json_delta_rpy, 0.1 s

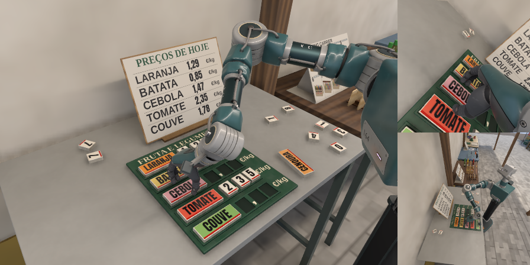R 536 1 952, 1 1 -100, 82 -57 0, 54, tips 15 12 125, 23 81 125, 6 81 126, -10 40 66, -21 39 60. Base. Camera 448 572 1536, 8 -81 -58, -99 -11 3

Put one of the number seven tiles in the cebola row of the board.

{"arm": {"position": {"x": 4.0, "y": -1.1, "z": 0.3}, "rotation": {"roll": 0.0, "pitch": -0.2, "yaw": 0.7}}}
